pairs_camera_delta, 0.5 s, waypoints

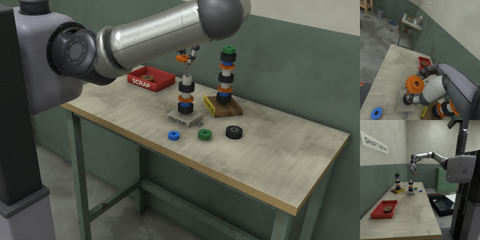R 15 -178 1090, -35 88 33, -38 -46 80, 42, tips 12 11 104, 20 66 105, 5 66 105, -8 35 48. Base. Camera 1396, 4 -87 -48

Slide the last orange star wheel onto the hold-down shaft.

position x=+12 y=-27 z=+37 rotation rx=+0.2 ry=-0.1 rz=+0.1 grip=-15 thumb thumb_x=+1 thumb_y=+13 thumb_z=-2 index index_x=-1 index_y=-6 index_z=+0 middle middle_x=+0 middle_y=-5 middle_z=-1 ring ring_x=+0 ring_y=+1 ring_z=-1 | base forward=+0 left=+0 turn_left=+0.0
